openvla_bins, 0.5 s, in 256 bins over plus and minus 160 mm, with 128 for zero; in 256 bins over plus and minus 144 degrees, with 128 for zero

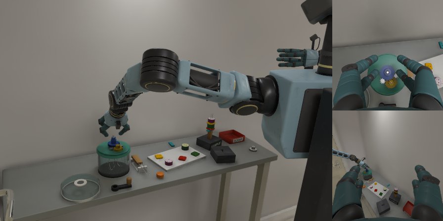R 464 -215 1217, -96 -6 27, 28 -32 91, 112, tips 19 -66 131, 19 66 131, -19 66 131, -19 -66 131. L -211 76 1198, -26 52 81, 94 -7 34, 39, tips 19 28 131, 19 -28 131, -19 -28 131, -19 28 131. Base. Camera 648, 5 -94 -33

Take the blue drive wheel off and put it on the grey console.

128 128 128 128 128 128 255 128 128 128 128 128 128 128 128 128 128 128 128 127 143 133 128 128 128 91 128 128 128 128 128 128 128 128 128 128 128 128 128 128 128
